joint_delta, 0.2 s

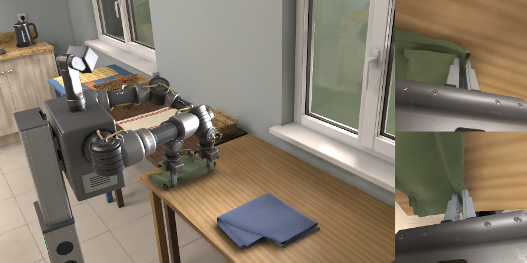R joints 91 -11 -117 92 -54 -1 7, 418 90 802, -1 16 -99, 9 -98 -16, 8. L joints 92 -2 -125 65 -64 5 -15, 619 105 802, 14 16 -98, 10 -98 -15, 9. Torso joints 711. Base. Camera -192 -1486 1836, 39 82 -43, 88 -46 -8

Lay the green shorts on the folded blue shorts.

R538495526518467528526498 L535528527546490506509496 B500500500
